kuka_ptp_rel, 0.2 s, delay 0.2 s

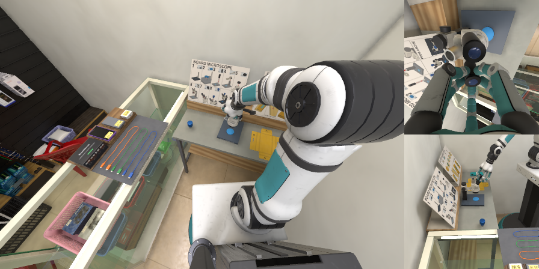R joints 2 6 128 -2 18 -104, 575 -18 254, 48 -3 -88, -21 97 -14, 26, tips 0 -19 147, 19 -6 146, 13 18 146, -13 18 146, -19 -6 147. Torso joints 762. Base. Camera 14 183 847, 57 -3 -82, -5 -100 0

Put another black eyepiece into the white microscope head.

GRIP(28.4)
SET_thumb({thumb_x 0.0, thumb_y -24.1, thumb_z 14.1})
SET_index({index_x 26.1, index_y -7.9, index_z 17.0})
SET_middle({middle_x 17.9, middle_y 27.1, middle_z 20.9})
SET_ring({ring_x -16.3, ring_y 24.0, ring_z 17.0})
SET_little({little_x -30.1, little_y -8.2, little_z 20.1})
